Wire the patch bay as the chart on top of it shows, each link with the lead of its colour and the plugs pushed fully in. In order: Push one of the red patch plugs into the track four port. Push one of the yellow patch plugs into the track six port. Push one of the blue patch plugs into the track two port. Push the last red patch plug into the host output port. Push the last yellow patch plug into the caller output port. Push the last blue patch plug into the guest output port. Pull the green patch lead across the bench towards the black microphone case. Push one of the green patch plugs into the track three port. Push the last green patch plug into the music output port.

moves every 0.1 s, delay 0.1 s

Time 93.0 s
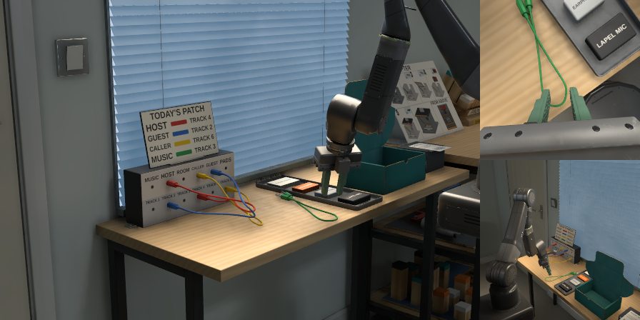C514 R559623674491595531596500528030e589482643

R465496549503484501500
R466496548503484501500
R468496545503484501500
R474495537502487501500
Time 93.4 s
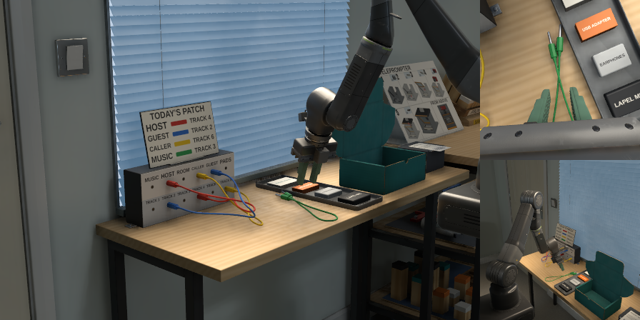C514 R542621697481593531585500552030e588486655

R482496524501491501500
R490497513501495501500
hold
hold
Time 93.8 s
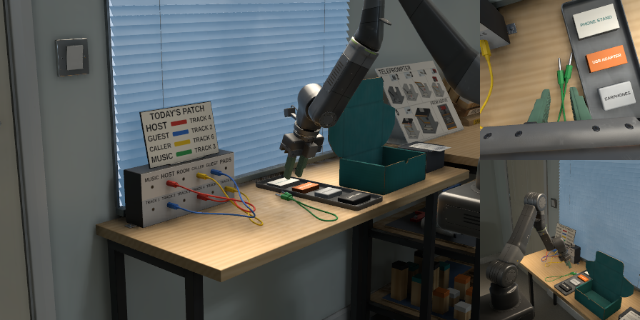C514 R537620704478593530580500559030e587488658

hold
hold
R497505505500500500484
R492512511500499500500
